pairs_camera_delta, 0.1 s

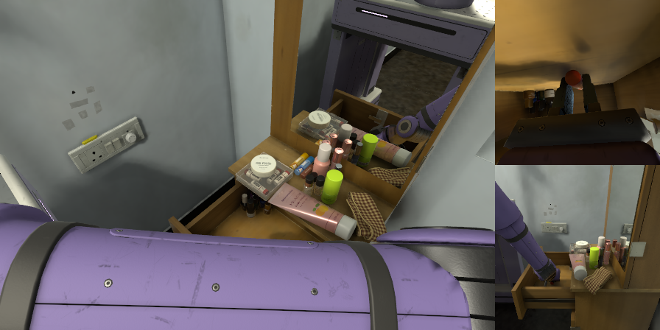R 26 251 780, -44 20 87, -69 55 -48, 18. Camera 1316, -3 -68 -73

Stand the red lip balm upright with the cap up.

position x=+0 y=-1 z=-3 rotation rx=-0.8 ry=+0.7 rz=-0.6 grip=-5
